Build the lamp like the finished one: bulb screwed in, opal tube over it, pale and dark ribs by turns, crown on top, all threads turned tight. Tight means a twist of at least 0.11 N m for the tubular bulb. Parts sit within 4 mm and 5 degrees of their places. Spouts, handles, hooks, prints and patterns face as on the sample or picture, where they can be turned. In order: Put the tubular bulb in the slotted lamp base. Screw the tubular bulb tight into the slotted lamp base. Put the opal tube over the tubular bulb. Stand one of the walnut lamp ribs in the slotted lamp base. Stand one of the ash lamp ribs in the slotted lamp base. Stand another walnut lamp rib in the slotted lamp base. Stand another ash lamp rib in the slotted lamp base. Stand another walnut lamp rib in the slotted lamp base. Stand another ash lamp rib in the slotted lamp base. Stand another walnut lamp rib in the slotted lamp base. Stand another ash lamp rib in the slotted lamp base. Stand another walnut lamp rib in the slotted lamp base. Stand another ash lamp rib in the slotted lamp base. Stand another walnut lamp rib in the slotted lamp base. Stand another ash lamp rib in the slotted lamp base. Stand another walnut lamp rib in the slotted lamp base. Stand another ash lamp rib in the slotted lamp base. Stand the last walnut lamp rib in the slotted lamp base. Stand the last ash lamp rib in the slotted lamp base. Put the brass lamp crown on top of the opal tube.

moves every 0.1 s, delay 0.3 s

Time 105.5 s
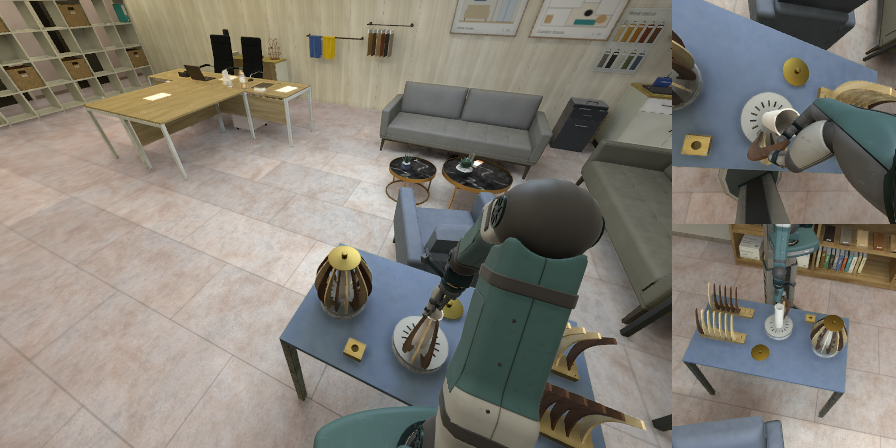C542 R572682353450580466566560545004t516533624i515562626m506541563e562551307

hold
R500501501
R500502501
R500503502
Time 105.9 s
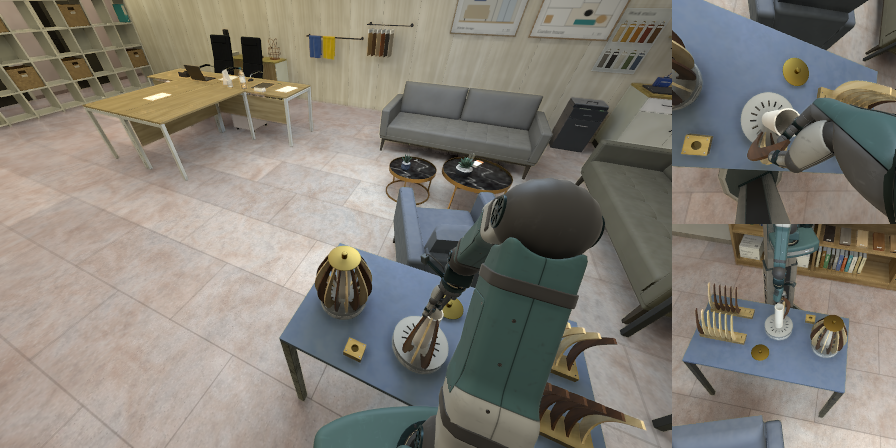C542 R572682353450580466566560545004t516533624i515562626m506541563e562551307

R500503502500499500500
R499503502
R499503501
R500503501
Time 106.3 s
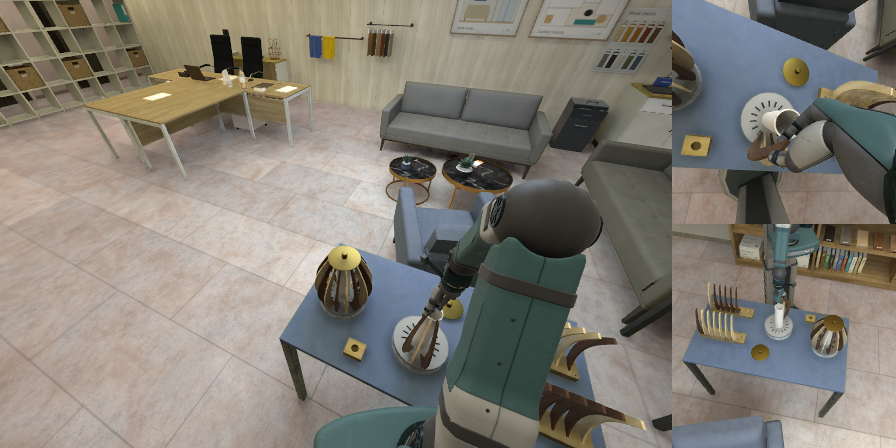C542 R572683354450580466566560545004t516533624i515562626m506541563e562551308

R500503501
R500502502500499500500
R500502501
R501502501
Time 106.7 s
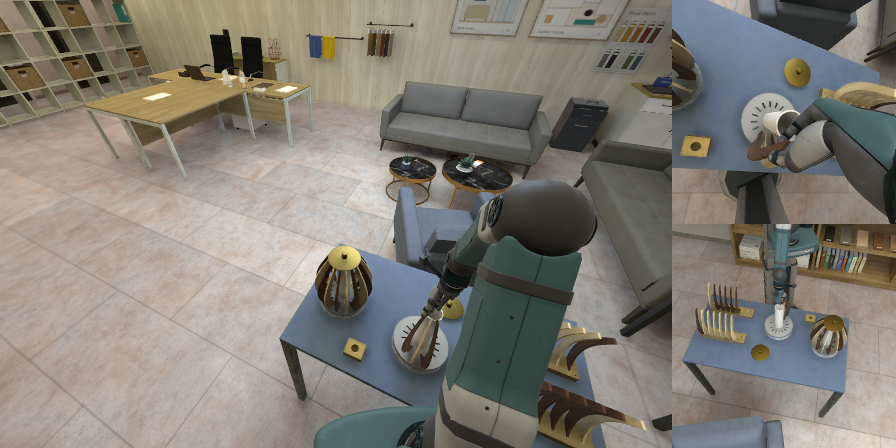C542 R572684354450580466566560545004t516533624i515562626m506541563e562552309

R501502500
R501502500
R500502500
R499503499
